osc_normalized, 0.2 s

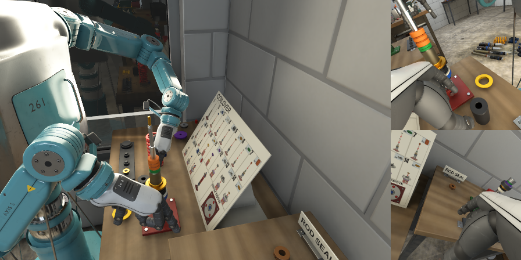R 439 -220 920, 0 14 -99, 100 -4 0, 72, tips 15 -12 123, 16 105 124, 6 44 74. L 357 92 814, -36 -9 -93, -23 97 0, 34, tips 15 -13 125, 15 -81 125, 6 -43 75. Base. Camera 573 -535 1329, -10 85 -51, 99 12 0

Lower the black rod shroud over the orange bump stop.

[0.000, 0.000, 0.000, 0.000, 0.000, 0.000, -0.49, 0.000, 0.000, 0.000, 0.000, 0.000, 0.000, 0.000, 0.000, 0.000, -0.069, -0.031, -0.108, 0.000, 0.000, 0.000, 0.29, 0.000, 0.000, 0.000, 0.000, 0.000, 0.000, 0.000, 0.000, 0.000, 0.000, 0.000, 0.000]
